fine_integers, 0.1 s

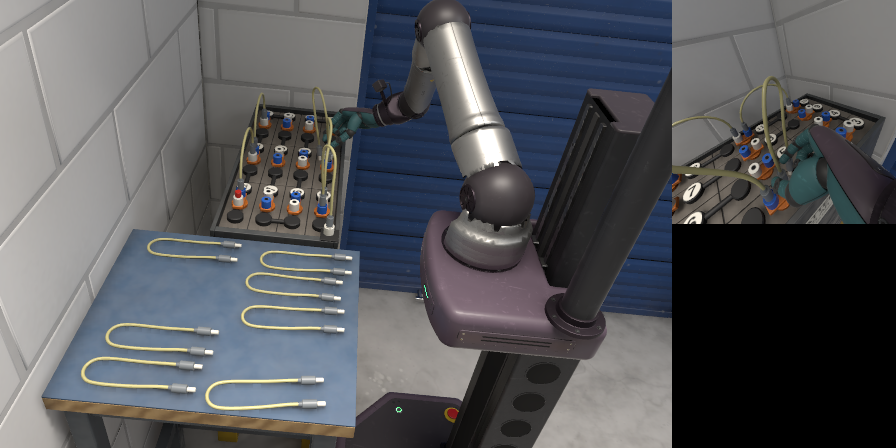R 347 -519 75, 60 44 -67, 59 -81 0, 11, tips 15 29 124, 15 65 125, 6 44 74, -10 40 66, -22 40 59. Base. Camera 331 763 792, -1 -79 -61, -99 -5 9
34713,-51898,7478,-25306,-8168,-11296,1075,1470,2864,12413,1513,6487,12477,604,4390,7412,-978,3991,6579,-2168,3999,5864,0,0,0

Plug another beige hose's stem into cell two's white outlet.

34727,-51908,7470,-25310,-8166,-11298,904,1494,2943,12403,1501,6464,12497,596,4380,7323,-980,4007,6582,-2070,3875,5993,-8,-5,-4
